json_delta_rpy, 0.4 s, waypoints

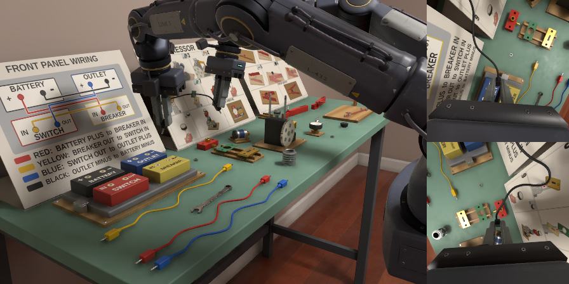R 671 -98 126, 6 21 -98, 97 -26 0, 11. L 673 127 125, 5 -21 -98, -97 -26 0, 11. Base. Camera 33 840 374, 55 -78 -30, -82 -57 0

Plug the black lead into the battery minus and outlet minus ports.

{"right": {"position": {"x": -0.2, "y": 0.9, "z": 0.4}, "grip": 0.00}, "left": {"position": {"x": -0.1, "y": 1.0, "z": 0.1}, "grip": 0.00}, "base": {"forward": 4.4, "left": 107.7, "turn_left": -0.3}}
